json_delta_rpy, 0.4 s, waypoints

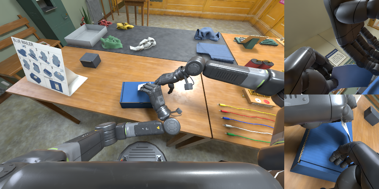R 429 -127 91, 0 -2 -100, 25 97 -2, 59, tips 15 10 124, 21 83 125, 4 84 125, -12 84 122, -27 86 109. L 403 -20 152, 68 64 -34, -48 5 -87, 0, tips 14 -41 124, 21 -55 125, 4 -50 125, -12 -48 122, -28 -50 109. Base. Head 0 53. Camera 85 -2 549, 57 0 -82, 0 -100 0

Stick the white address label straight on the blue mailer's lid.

{"right": {"position": {"x": -0.5, "y": -0.4, "z": -4.7}, "rotation": {"roll": -0.7, "pitch": 1.0, "yaw": 0.2}, "grip": 0.62, "thumb": {"thumb_x": 0.1, "thumb_y": 0.2, "thumb_z": 0.1}, "index": {"index_x": 0.1, "index_y": -0.1, "index_z": 0.1}, "middle": {"middle_x": 0.0, "middle_y": 1.9, "middle_z": 1.0}, "ring": {"ring_x": 0.0, "ring_y": -0.2, "ring_z": 0.0}, "little": {"little_x": -0.2, "little_y": 0.0, "little_z": 0.0}}, "left": {"position": {"x": -3.7, "y": -0.1, "z": -21.4}, "rotation": {"roll": 8.6, "pitch": 6.1, "yaw": -5.2}, "grip": 0.01, "thumb": {"thumb_x": -1.7, "thumb_y": -5.4, "thumb_z": -2.0}, "index": {"index_x": -0.1, "index_y": 2.2, "index_z": -0.8}, "middle": {"middle_x": 0.4, "middle_y": 4.1, "middle_z": -2.1}, "ring": {"ring_x": 0.0, "ring_y": -0.9, "ring_z": 0.0}, "little": {"little_x": -0.1, "little_y": 0.1, "little_z": 0.0}}, "base": {"forward": -0.8, "left": 0.0, "turn_left": 0.0}, "head": {"pan": 0.2, "tilt": -0.1}}
